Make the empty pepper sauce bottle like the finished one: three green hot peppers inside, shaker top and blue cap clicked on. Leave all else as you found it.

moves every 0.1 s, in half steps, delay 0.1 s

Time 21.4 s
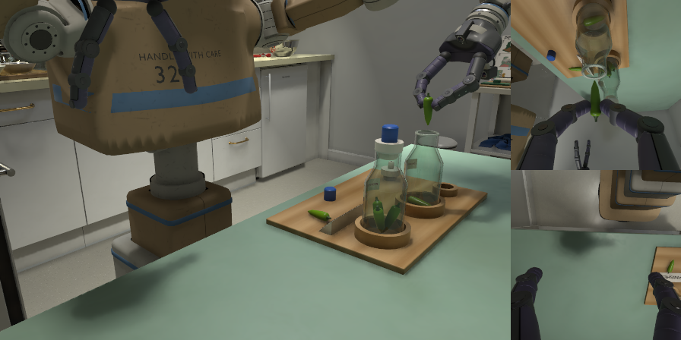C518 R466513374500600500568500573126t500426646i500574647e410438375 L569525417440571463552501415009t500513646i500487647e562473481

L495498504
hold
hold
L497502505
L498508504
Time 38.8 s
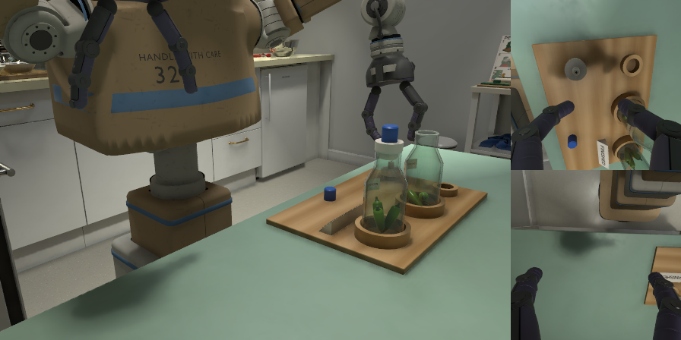C518 R466513374500600500568500573126t500426646i500574647e410438375 L566546448512598484568480429053t500535646i500465647e570460509

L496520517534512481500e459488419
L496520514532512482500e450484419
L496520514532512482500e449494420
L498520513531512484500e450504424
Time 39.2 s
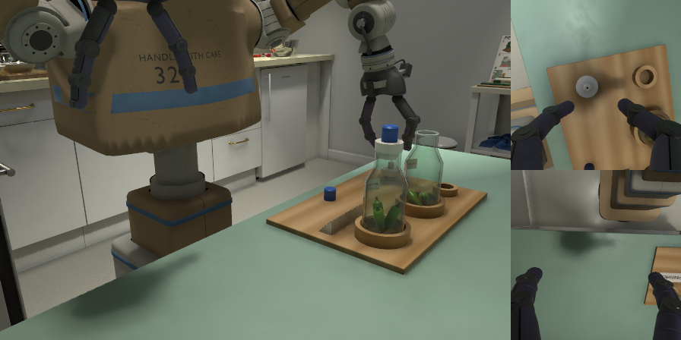C518 R466513374500600500568500573126t500426646i500574647e410438375 L566551452524597505559489420053t500535646i500465647e562457493

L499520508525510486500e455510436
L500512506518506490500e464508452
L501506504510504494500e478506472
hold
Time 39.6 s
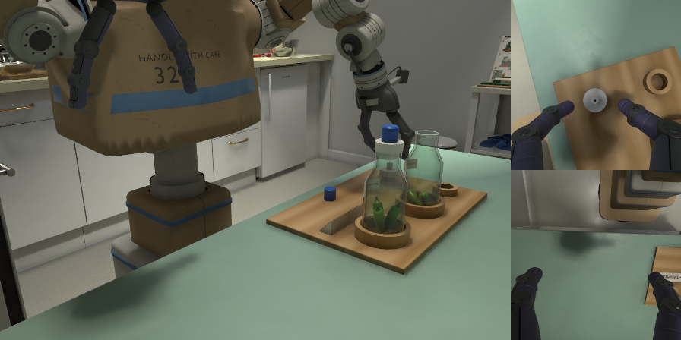C518 R466513374500600500568500573126t500426646i500574647e410438375 L566555454535592521553499415053t500535646i500465647e552458480

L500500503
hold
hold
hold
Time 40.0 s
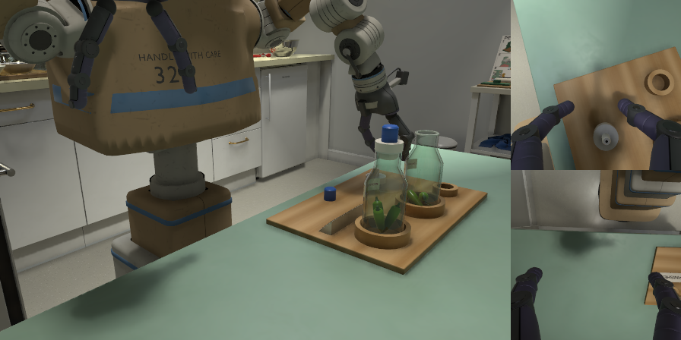C518 R466513374500600500568500573126t500426646i500574647e410438375 L566555454536591522552500415053t500535646i500465647e551458479

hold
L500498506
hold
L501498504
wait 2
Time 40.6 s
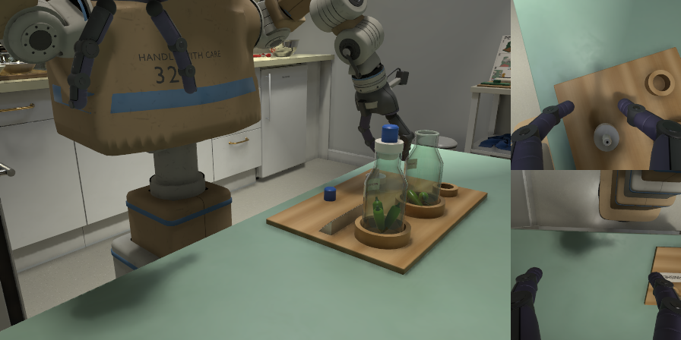C518 R466513374500600500568500573126t500426646i500574647e410438375 L566555454536591522552500415053t500535646i500465647e552458479

L494492500500504500500
L486484493500508500500
L472484480500518500500
L457488466500524500500
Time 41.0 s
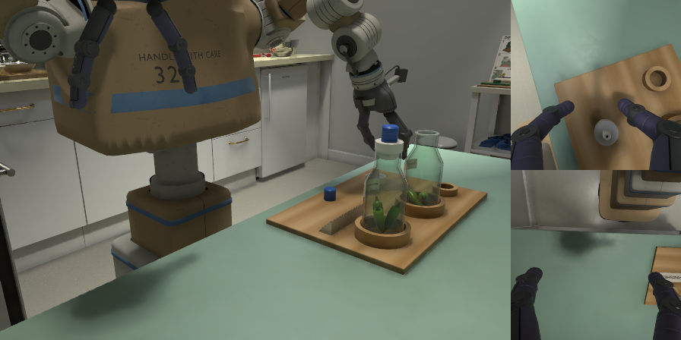C518 R466513374500600500568500573126t500426646i500574647e410438375 L564554453537591520549500413053t500535646i500465647e551457479

L453498461500528500500
L458506467499524498500
L472512480500518500500
L488510492500510500500
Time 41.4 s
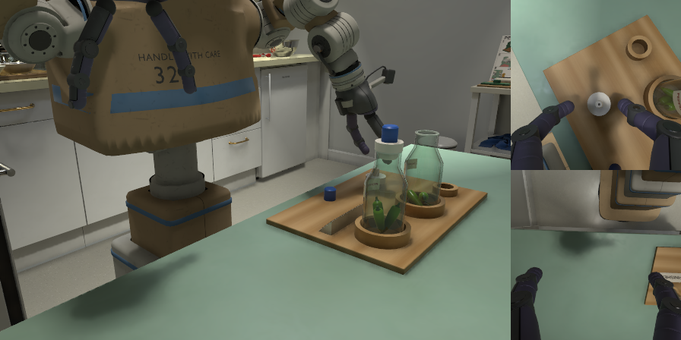C518 R466513374500600500568500573126t500426646i500574647e410438375 L556554445540590514532500405053t500535646i500465647e545457474

L497506500
hold
L500498503
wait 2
L503502503
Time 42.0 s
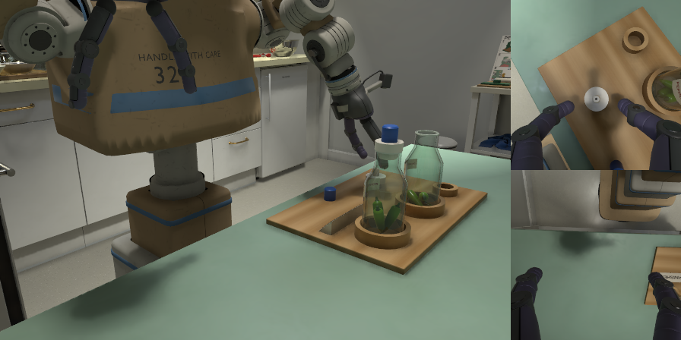C518 R466513374500600500568500573126t500426646i500574647e410438375 L555556444541590513530500404053t500535646i500465647e544458473

L504510505
L507524505498502501500
L507532505e506520492
L508534506
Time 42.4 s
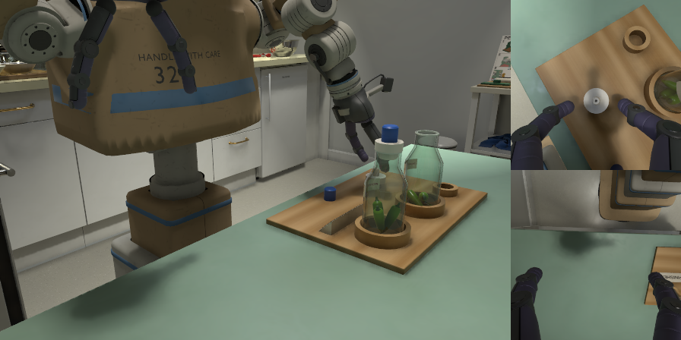C518 R466513374500600500568500573126t500426646i500574647e410438375 L556558444540591512529500404053t500535646i500465647e545459472

L507528505
L504518505
L503508503
L500502503
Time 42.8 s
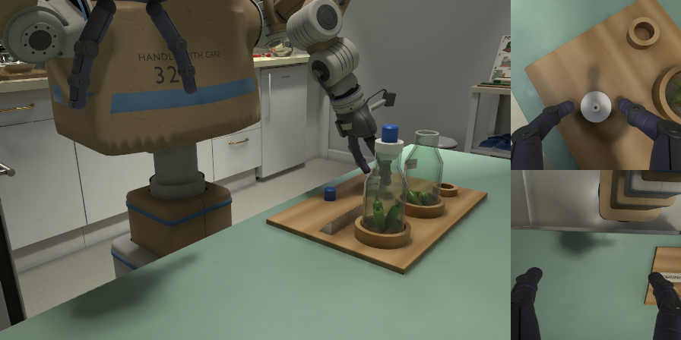C518 R466513374500600500568500573126t500426646i500574647e410438375 L557564445540591512529500404053t500535646i500465647e546463471

hold
hold
Lt500495500i500505500
hold
Lt500495500i500506500
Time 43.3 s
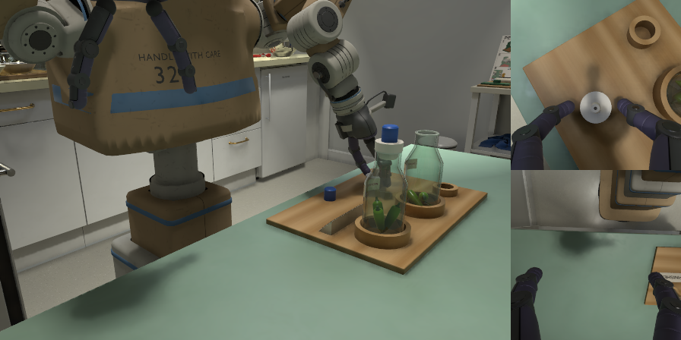C518 R466513374500600500568500573126t500426646i500574647e410438375 L557565445540591512529500404049t500533646i500467647e546463471

Lt500495500i500506499
Lt500495500i500506499
Lt500495500i500506500
Lt500495500
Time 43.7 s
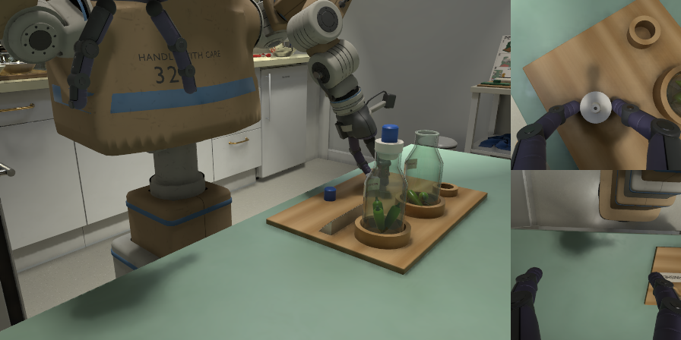C518 R466513374500600500568500573126t500426646i500574647e410438375 L557565445540591512529500404036t500527646i500474646e546463471

Lt500494499i500508498
Lt500482493i500526489
Lt500471487i500542478
L498492501500502500500t500468484i500544474
L498480501500506500500t500468484i500545474
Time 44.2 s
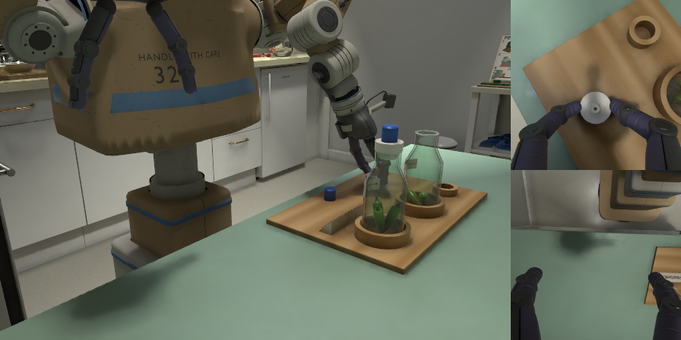C518 R466513374500600500568500573126t500426646i500574647e410438375 L557565445540591512529500404031t500524646i500476646e546463471

L498462494500512500500
L495440483499520498500t500469485
L494422468500526500500
L494416457500530500500
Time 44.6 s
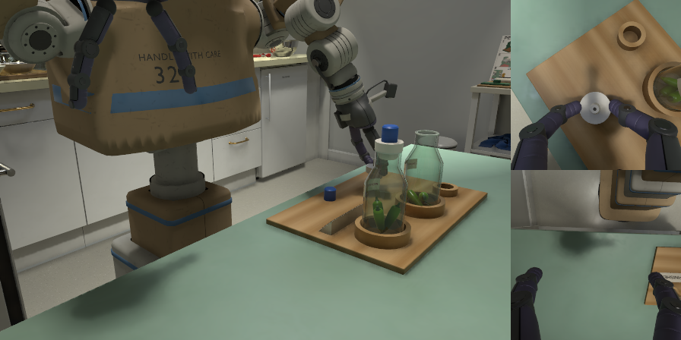C518 R466513374500600500568500573126t500426646i500574647e410438375 L557558443541591508521500402030t500523645i500476646e545458473

L498414449500530500500
L499418445500530500500
L502422442500530500500
L510430441499530498500e469476504
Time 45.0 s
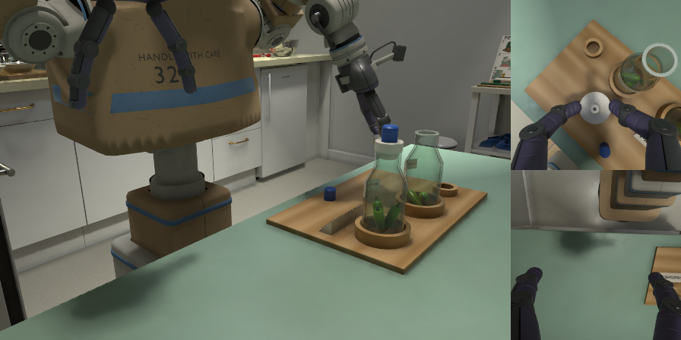C518 R466513374500600500568500573126t500426646i500574647e410438375 L556541432542591500499500400030t500523645i500476646e539449477

L519444446499528498500e476484500
L524466458500522500500
L526484472500514500500
L519496489497508500500
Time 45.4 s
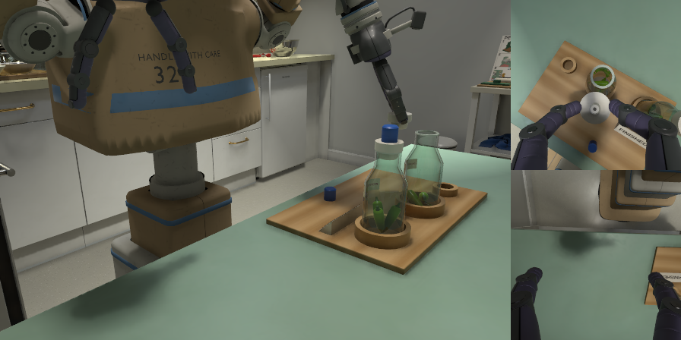C518 R466513374500600500568500573126t500426646i500574647e410438375 L559530420541591492480501402030t500523645i500476646e534445477

L510500499
hold
hold
hold
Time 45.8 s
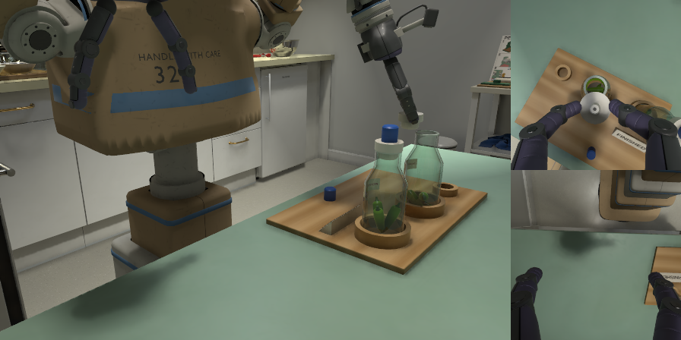C518 R466513374500600500568500573126t500426646i500574647e410438375 L562530418541591490477500403030t500523645i500476646e536446477

L501498502
L507498502
L508498501e509512495
L511498501e513516494
L510498499e510514494
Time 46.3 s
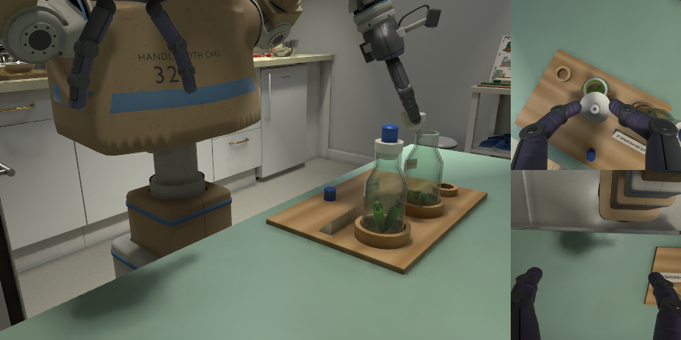C518 R466513374500600500568500573126t500426646i500574647e410438375 L563530418541591490477500403030t500523645i500476646e536447477

L511498501
L510498502
L511498501
L511498501
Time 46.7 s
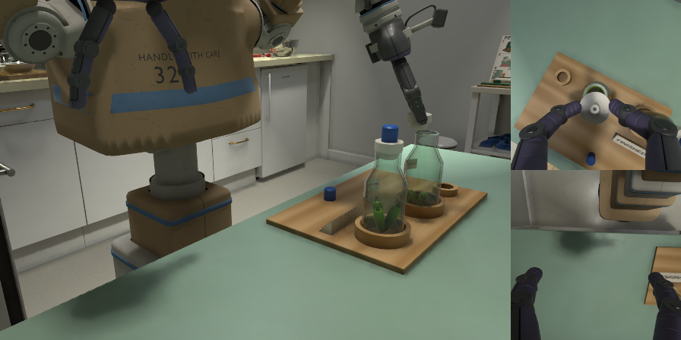C518 R466513374500600500568500573126t500426646i500574647e410438375 L565530417541591490477500403030t500523645i500476646e538448477

L510500499
L510500499
L508500501
L507502502
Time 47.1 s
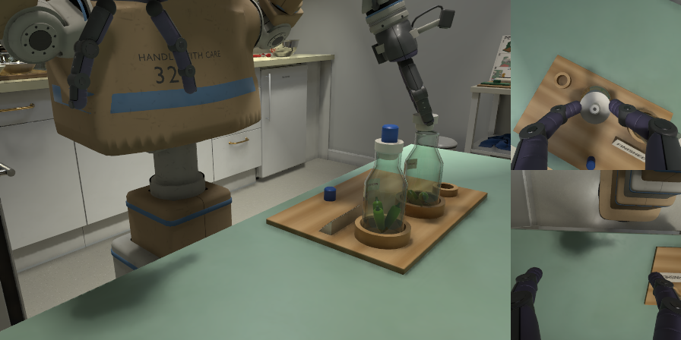C518 R466513374500600500568500573126t500426646i500574647e410438375 L567530417541591490477500403030t500523645i500476646e539449476

L505506503
L503508503
L500510503
L498510504
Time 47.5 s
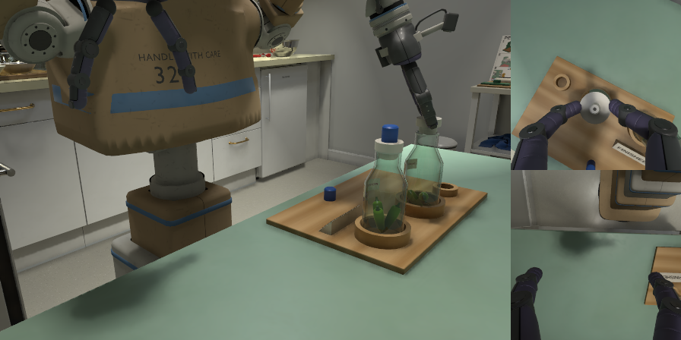C518 R466513374500600500568500573126t500426646i500574647e410438375 L569532416541591490477499403030t500523645i500476646e539450476

L498510504
L500508503
L500508503
L500508503
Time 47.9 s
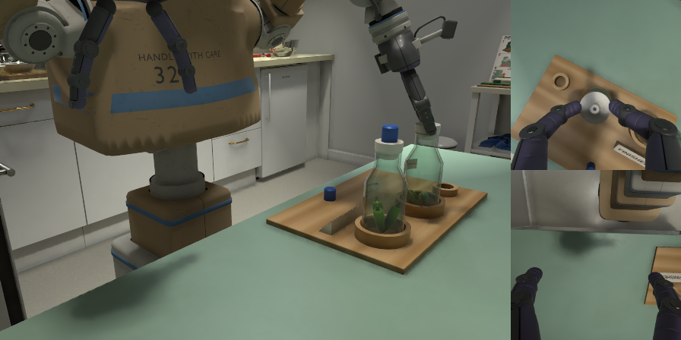C518 R466513374500600500568500573126t500426646i500574647e410438375 L568534416541591490477500403030t500523645i500476646e540451475

L500512503
L500516503
L500520503
L500522503
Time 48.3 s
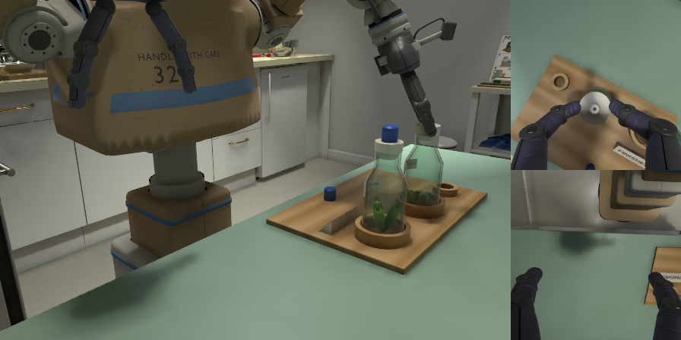C518 R466513374500600500568500573126t500426646i500574647e410438375 L568535416542590489477499403030t500523645i500476645e540452475

L501498502500500500500
L500498503501500502500
hold
hold
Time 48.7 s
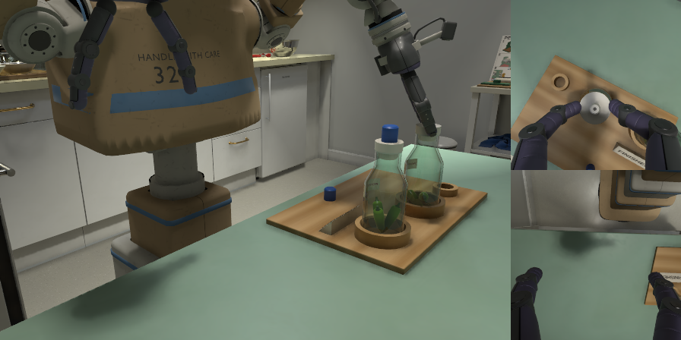C518 R466513374500600500568500573126t500426646i500574647e411438375 L569535416542590490477499403030t500523645i500476645e540452475

hold
hold
L500498503
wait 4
L500498503
hold
hold
hold
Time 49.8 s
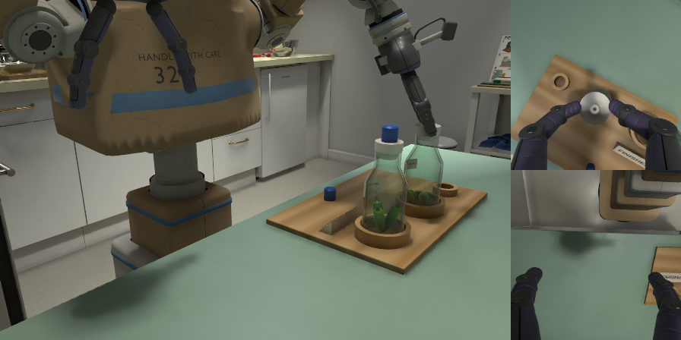C518 R466513374500600500568500573126t500426646i500574647e410438375 L568534416542590490477500403031t500524645i500475646e540451475

Lt500479492i500532487
Lt500495498i500508498
Lt500502500i500499500
Lt500503500i500497500
Lt500506500i500494500
Lt500508500i500493500
Lt500507501
Lt500503501i500497501
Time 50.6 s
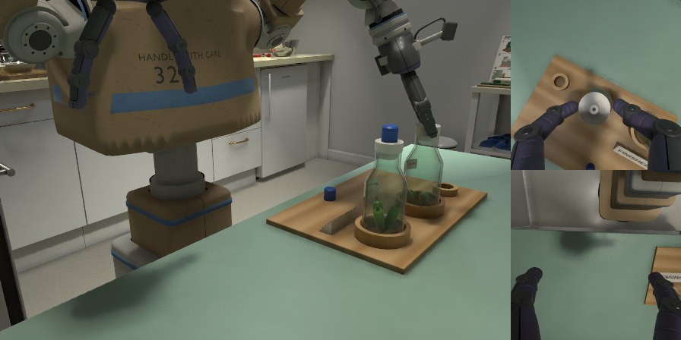C518 R466513374500600500568500573126t500426646i500574647e410438375 L569535416541590490477500403043t500530645i500470646e540451475

hold
L500496503500502500500e516518497
Le529530496
Le534540494
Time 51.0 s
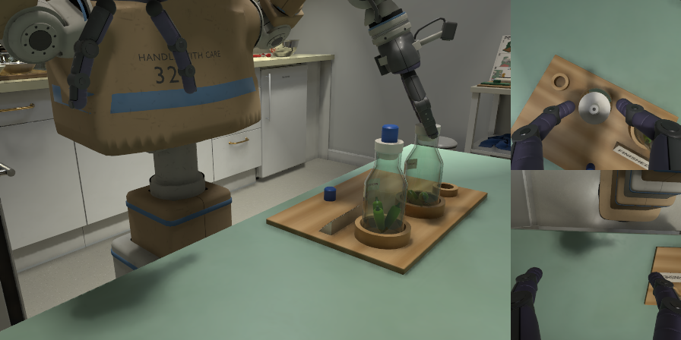C518 R466513374500600500568500573126t500426646i500574647e410438375 L568534416542590490477500403050t500533646i500467647e541452475

Lt500501500e527540492
L498492504
L497480505
L478466511
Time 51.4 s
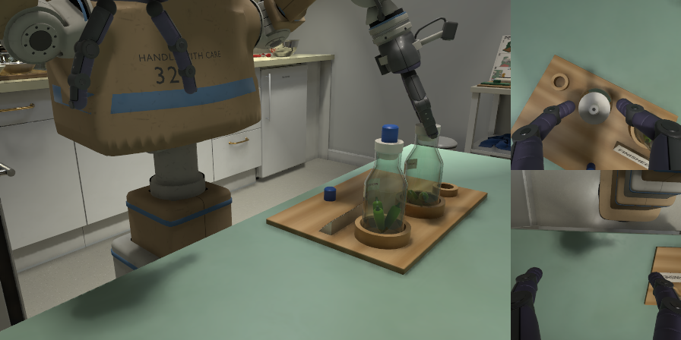C518 R466513374500600500568500573126t500426646i500574647e410438375 L569534416541591490476500403050t500534646i500467647e547459475

L448462522
L423480530
L408514535
L405542538
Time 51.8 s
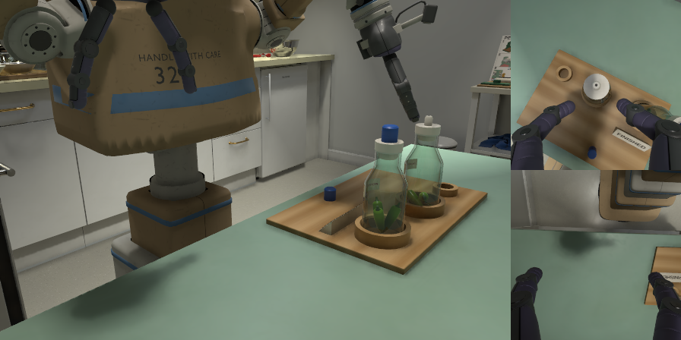C518 R466513374500600500568500573126t500426646i500574647e410438375 L559528420542590489476499403050t500534646i500467647e544454476

L408560538
L416572534503500503500
L423578530e474532461
L433578527e466524464
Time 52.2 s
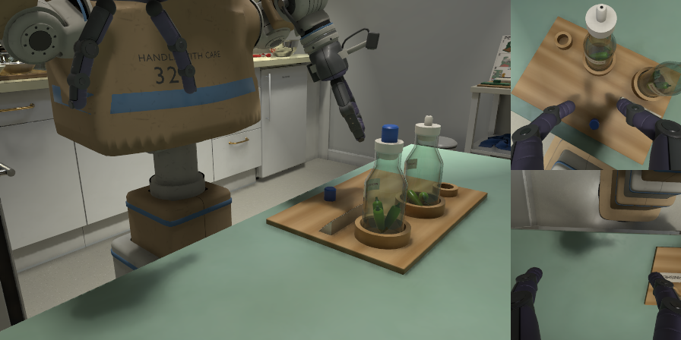C518 R466513374500600500568500573126t500426646i500574647e410438375 L541540426542590490476500403050t500534646i500467647e541456472

L452572521
L471558515
L488536508
L498516504
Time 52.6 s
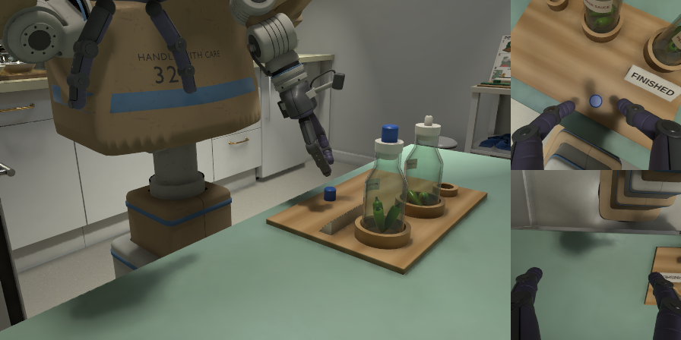C518 R466513374500600500568500573126t500426646i500574647e410438375 L530555430541591490476500403050t500534646i500467647e535463465

hold
hold
L500498503
hold
L501500502t500495500i500505500
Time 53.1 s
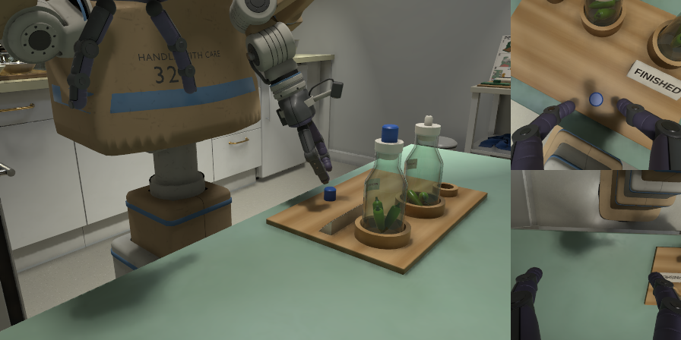C518 R466513374500600500568500573126t500426646i500574647e410438375 L530557431541591490476500403050t500534646i500467647e535464464

L501506502
L504516502t500495500i500505500
L506528500500498500500t500496499i500506499
L507534499t500488497i500518495e509538489
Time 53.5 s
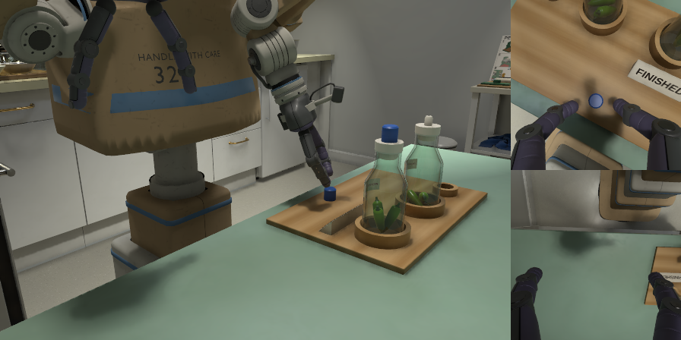C518 R466513374500600500568500573126t500426646i500574647e410438375 L531560430541591490476500403041t500529646i500471647e536466464

L507532502t500495499i500508498e511540491
L505524503499500498500t500501501i500497501
L503512503
L501504502t500504501
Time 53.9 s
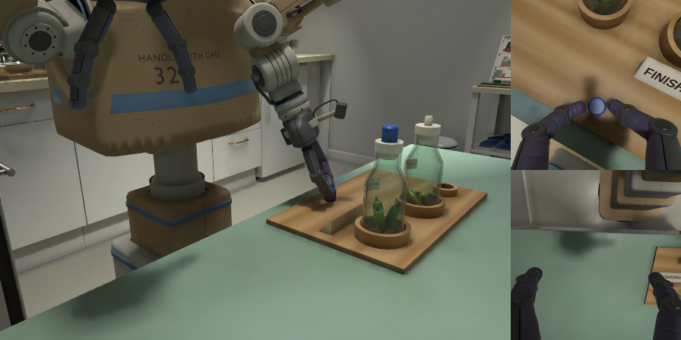C518 R466513374500600500568500573126t500426646i500574647e410438375 L532566430541591491477501403029t500524645i500478646e537472462

hold
Li500499500
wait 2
Lt500495500i500505500
hold
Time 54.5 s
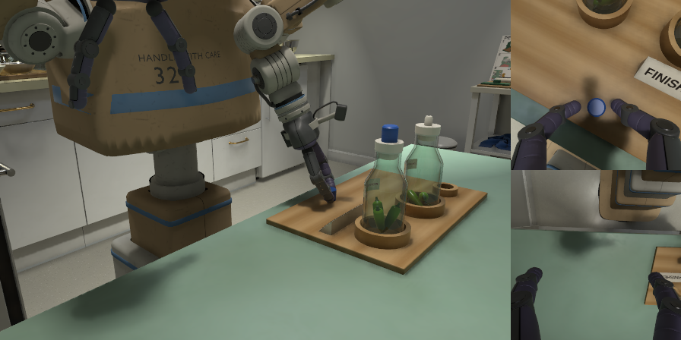C518 R466513374500600500568500573126t500426646i500574647e410438375 L532567430541591490477500403036t500527646i500474647e537473462

Lt500495500i500505500
Lt500495500i500505500
Lt500495500i500505500
Lt500495500i500505500
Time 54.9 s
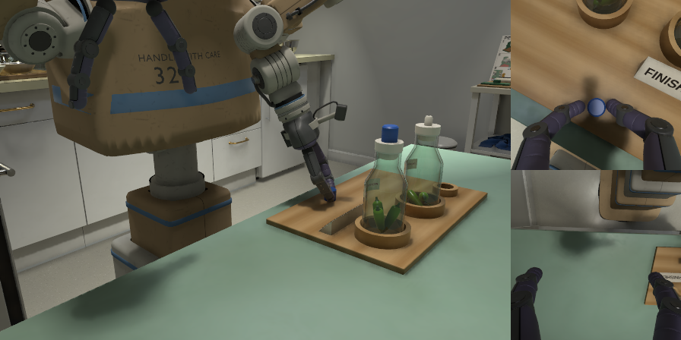C518 R466513374500600500568500573126t500426646i500574647e410438375 L532567430541591490477500403023t500520646i500480647e537473462

Lt500495500i500505500
Lt500498499i500503499
Lt500494497i500510496
Lt500490495i500517492
L498490501t500488495i500519492
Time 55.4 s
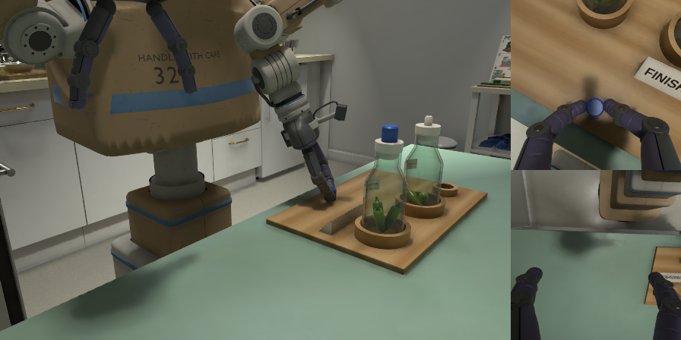C518 R466513374500600500568500573126t500426646i500574647e410438375 L532567430541591490477500403017t500517646i500483647e537473462

L501474502e498476507
L509450498e493448517
L519424494e488422529
L529404491e489408542
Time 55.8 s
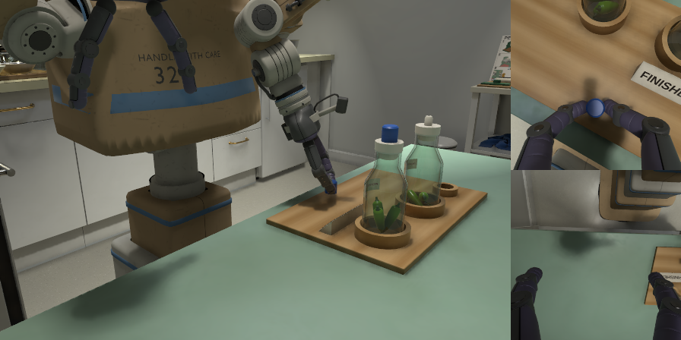C518 R466513374500600500568500573126t500426646i500574647e410438375 L533562429541591490477500403015t500516645i500484646e536468463

L538396486e491414548
L548398482498498501500e498436547
L554402480
L561408479
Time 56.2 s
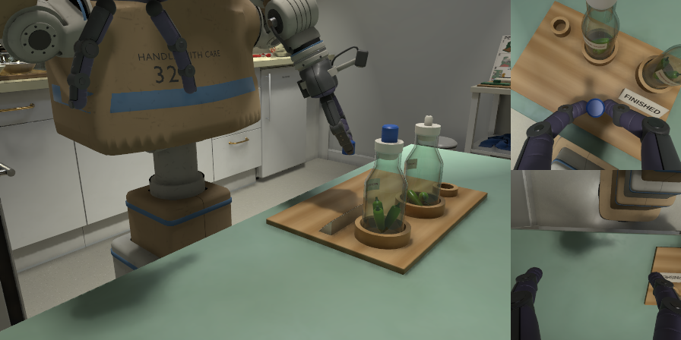C518 R466513374500600500568500573126t500426646i500574647e410438375 L540542426541591490477500403015t500516645i500484646e534450473

L568414478
L569434479
L566460482
L552482486
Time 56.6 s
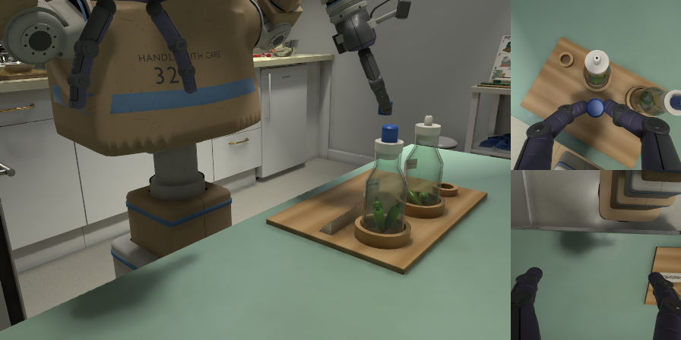C518 R466513374500600500568500573126t500426646i500574647e410438375 L554525421541591490478500403015t500516645i500484646e535445478

L534496494
L517500498
hold
hold
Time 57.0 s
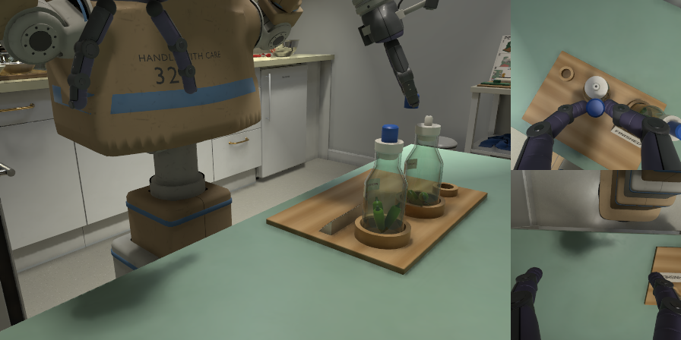C518 R466513374500600500568500573126t500426646i500574647e410438375 L562523418541591490478500402015t500516645i500484646e536446478

hold
L503498503
L507498502
L513500499
L520500498
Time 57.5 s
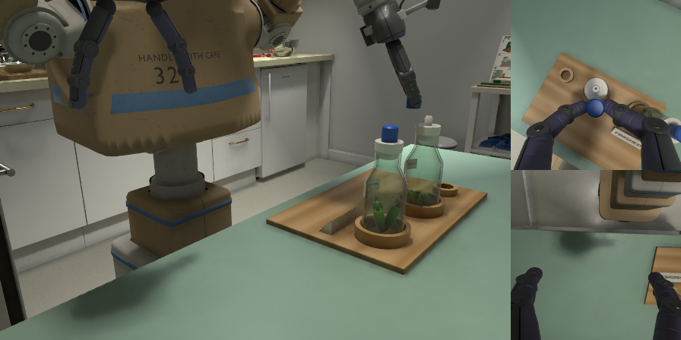C518 R466513374500600500568500573126t500426646i500574647e410438375 L563523418541591490478500403015t500516645i500484646e537446478

L524500497
L524502497
L516510500
L508518501
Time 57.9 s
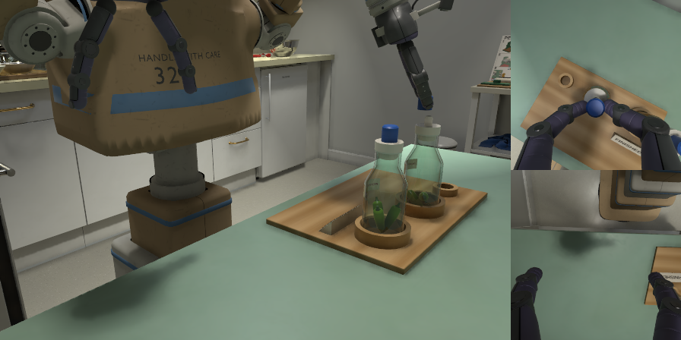C518 R466513374500600500568500573126t500426646i500574647e410438375 L567524417541591490478500402015t500516645i500484646e538448477

L503522503
L500522503
L500514503
L500508503
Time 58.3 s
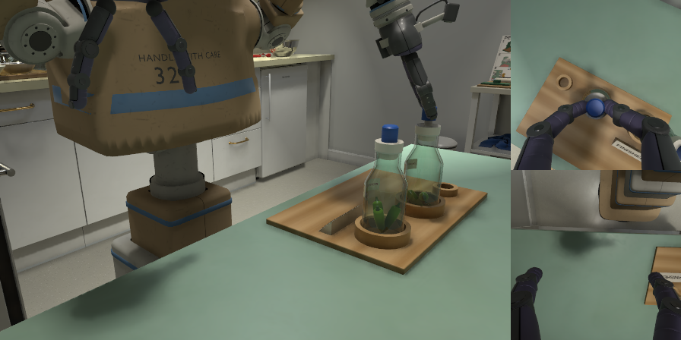C518 R466513374500600500568500573126t500426646i500574647e410438375 L568529417541591490478500403015t500516645i500484646e539450476

hold
hold
hold
Lt500494498i500509497
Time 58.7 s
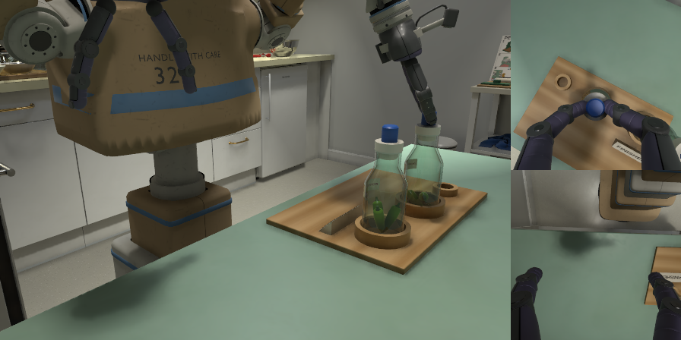C518 R466513374500600500568500573126t500426646i500574647e410438375 L568530417541591490478500403015t500516645i500484646e540450476

Lt500499500i500501500
Lt500502500i500498500
Lt500504500i500496500
Lt500507500i500494500
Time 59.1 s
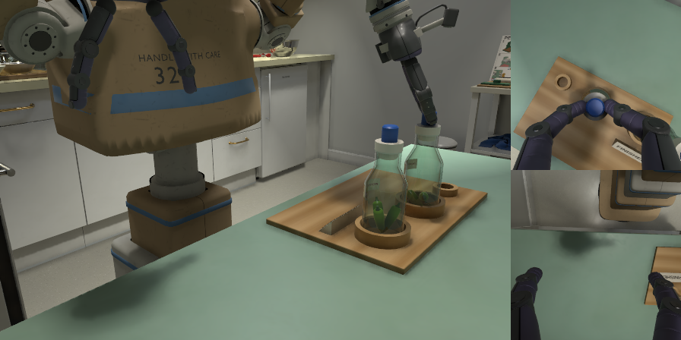C518 R466513374500600500568500573126t500426646i500574647e410438375 L568530417541591490478500403019t500518646i500482646e540450476

Lt500507500i500494500
hold
hold
L498492504
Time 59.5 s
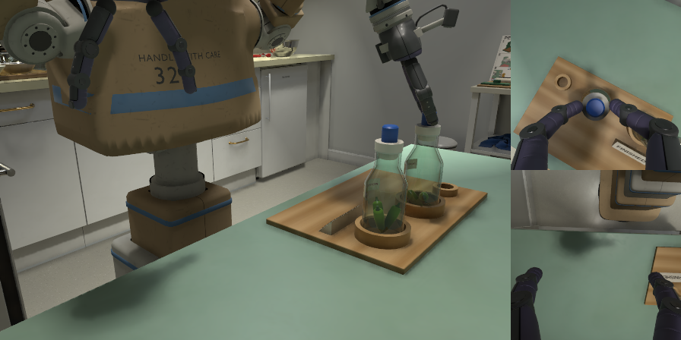C518 R466513374500600500568500573126t500426646i500574647e410438375 L568530417541591490478500403032t500525646i500476646e540450476

L498482504
L500472503
L500470503
L500476503
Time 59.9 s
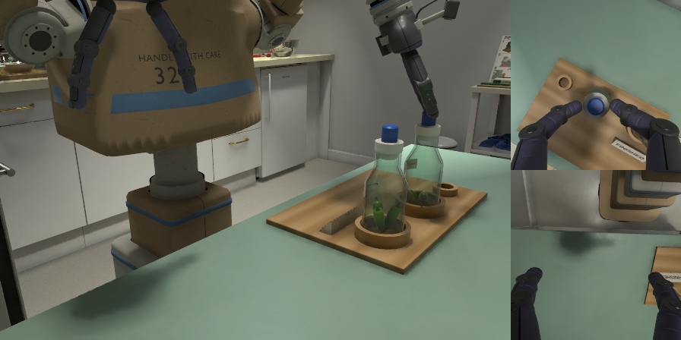C518 R466513374500600500568500573126t500426646i500574647e410438375 L568526417541591490478500403033t500525646i500476646e539449477

hold
hold
hold
Lt500496500i500504500
L498496504
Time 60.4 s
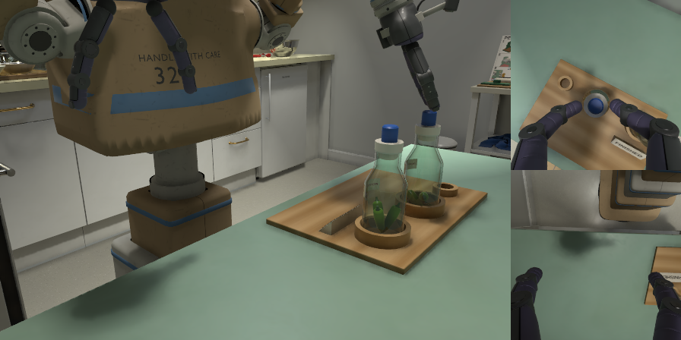C518 R466513374500600500568500573126t500426646i500574647e410438375 L568524417541591490478500403033t500525646i500476646e538448477

Li500504500
Lt500496500i500504500
Li500504500
Lt500496500i500504500
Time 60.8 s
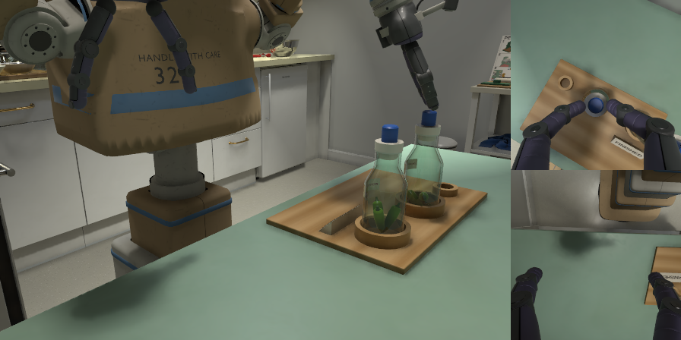C518 R466513374500600500568500573126t500426646i500574647e410438375 L568524417541591490478500403023t500520645i500480646e538448477

Lt500496500i500504500
Li500504500
Lt500496500i500504500
Lt500496500i500504500
